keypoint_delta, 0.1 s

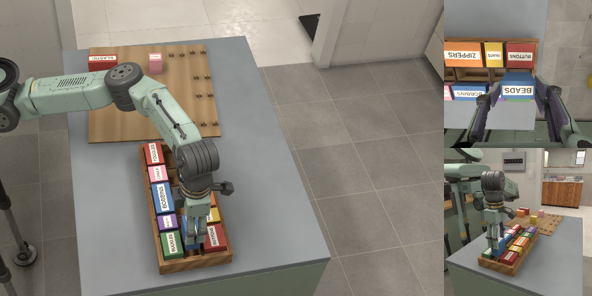R 22 1128 715, -1 100 0, 24 1 -97, 61. Base. Camera 2136, 6 76 64, 100 -8 0

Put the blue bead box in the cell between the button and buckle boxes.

R502512497505500490499500508 B500500500
